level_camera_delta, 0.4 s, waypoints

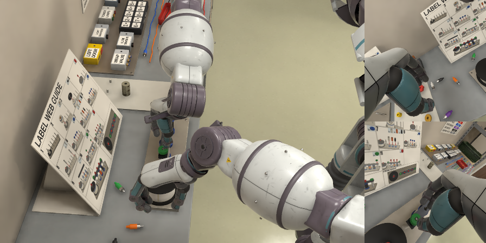R -30 1086 1144, 0 100 0, -34 0 94, 31, tips 21 32 153, 34 83 154, 9 84 155. L -26 1013 840, 0 100 1, 100 0 -8, 44, tips 21 -26 153, 30 -90 155, 6 -90 154. Base. Camera 2088, 1 67 74, 100 -2 0

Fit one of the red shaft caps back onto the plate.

R519495620500443500499t500500500i500500500m500500500 L500500501500500500500t500501500i500501500m500500500 B500500500
